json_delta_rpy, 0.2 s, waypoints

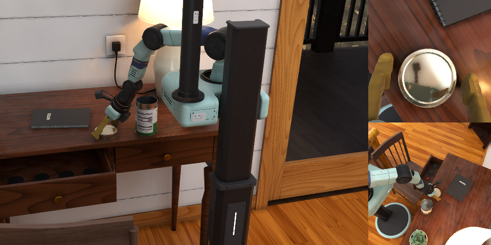R 368 292 153, 37 35 -86, 68 -73 0, 100. Camera -1291 583 991, 85 -30 -43, -31 -95 5

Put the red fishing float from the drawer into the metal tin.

{"arm": {"position": {"x": -3.2, "y": 4.4, "z": 21.9}, "rotation": {"roll": 0.0, "pitch": -0.1, "yaw": 0.5}}}
